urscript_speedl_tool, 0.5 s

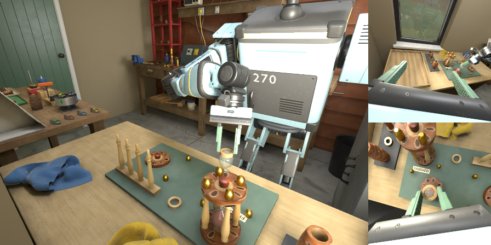R 121 298 485, -9 93 -35, -97 -1 24, 37. L 638 85 345, -83 32 -46, -50 -3 87, 110. Base. Camera 1230, 0 40 91, 100 1 0

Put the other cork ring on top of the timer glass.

speedl(in_tool([0.000, 0.001, 0.000, 0.00, 0.00, 0.00]), a=5) # right
rq_move(135) # right
speedl(in_tool([0.000, 0.000, 0.000, 0.00, 0.00, 0.00]), a=5) # left
rq_move(0) # left
set_base([0.000, 0.000, 0.000])
